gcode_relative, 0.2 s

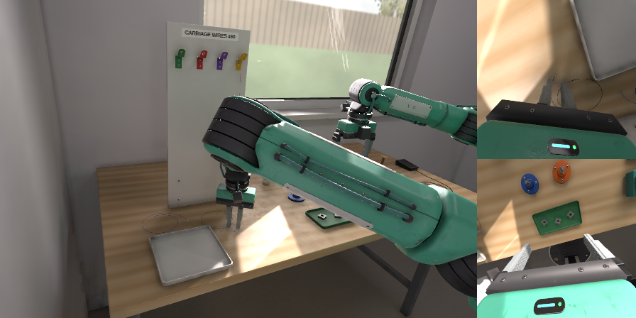R 571 86 1002, 0 0 -100, 0 -100 0, 110. L 587 453 799, -1 -1 -100, 48 88 -1, 18. Camera -126 730 1326, 86 -33 -38, -33 -94 8

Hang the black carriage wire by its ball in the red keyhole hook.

T1 G91 G1 X0.0 Y-0.1 Z0.0
T2 G91 G1 X0.9 Y-2.3 Z-0.3
